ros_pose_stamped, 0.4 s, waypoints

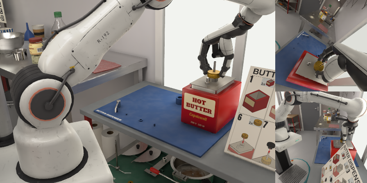R 680 219 215, 1 0 -100, -36 93 0, 39, tips 21 36 176, 34 97 178, 9 95 178, -14 57 86, -30 57 77. Base. Camera 69 -598 552, 32 86 -39, 94 -35 -3
pose: {position: {x: 0.6799, y: 0.2193, z: 0.2152}, orientation: {x: -0.184, y: 0.983, z: 0.000, w: 0.003}}
gripper: {position: 0.0391}
thumb: {thumb_x: 0.0208, thumb_y: 0.0357, thumb_z: 0.1764}
index: {index_x: 0.0340, index_y: 0.0970, index_z: 0.1783}
middle: {middle_x: 0.0089, middle_y: 0.0953, middle_z: 0.1778}
ring: {ring_x: -0.0136, ring_y: 0.0568, ring_z: 0.0864}
little: {little_x: -0.0297, little_y: 0.0574, little_z: 0.0774}
base: {forward: 0.0000, left: 0.0000, turn_left: 0.000}

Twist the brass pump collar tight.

pose: {position: {x: 0.6795, y: 0.2171, z: 0.2150}, orientation: {x: 0.136, y: 0.991, z: 0.000, w: 0.009}}
gripper: {position: 0.0241}
thumb: {thumb_x: 0.0228, thumb_y: 0.0518, thumb_z: 0.1729}
index: {index_x: 0.0325, index_y: 0.0865, index_z: 0.1758}
middle: {middle_x: 0.0088, middle_y: 0.0877, middle_z: 0.1753}
ring: {ring_x: -0.0147, ring_y: 0.0584, ring_z: 0.0809}
little: {little_x: -0.0300, little_y: 0.0589, little_z: 0.0729}
base: {forward: 0.0001, left: -0.0001, turn_left: 0.000}
